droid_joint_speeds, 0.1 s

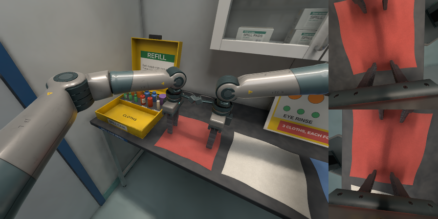R joints 113 44 -116 119 -80 74 10, 525 -225 17, 0 0 -100, 87 -50 0, 51. L joints 95 7 -93 83 -85 88 136, 617 -63 17, 0 0 -100, -87 49 0, 51. Torso joints 537. Base. Head -2 36. Camera 143 -5 478, 81 -3 -59, -4 -100 0

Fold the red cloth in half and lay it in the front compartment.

[-0.04, 0.02, -0.02, 0.00, -0.05, -0.02, 0.00, 0.61, -0.03, 0.00, -0.02, 0.01, -0.02, -0.02, 0.00, 0.60, -0.001, 0.000, 0.000, 0.00, 0.00, 0.00]
